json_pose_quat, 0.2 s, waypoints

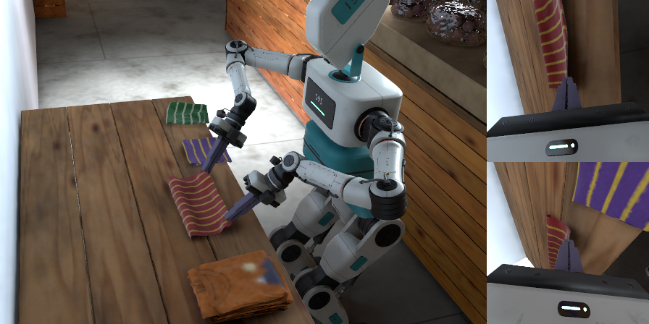R 487 -80 841, 61 37 -70, -76 1 -66, 2. L 488 186 841, 64 -21 -74, -76 1 -65, 2. Base. Camera 929 1431 1864, -30 -79 -53, -95 32 6
{"right": {"position": [0.487, -0.080, 0.841], "rotation": [0.369, -0.695, 0.606, -0.118], "gripper": 0.002}, "left": {"position": [0.488, 0.186, 0.841], "rotation": [0.176, -0.631, 0.687, -0.314], "gripper": 0.002}, "base": [0.000, 0.000, 0.000]}

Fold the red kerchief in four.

{"right": {"position": [0.472, -0.080, 0.829], "rotation": [0.375, -0.694, 0.602, -0.124], "gripper": 0.003}, "left": {"position": [0.473, 0.186, 0.830], "rotation": [0.184, -0.628, 0.685, -0.320], "gripper": 0.001}}
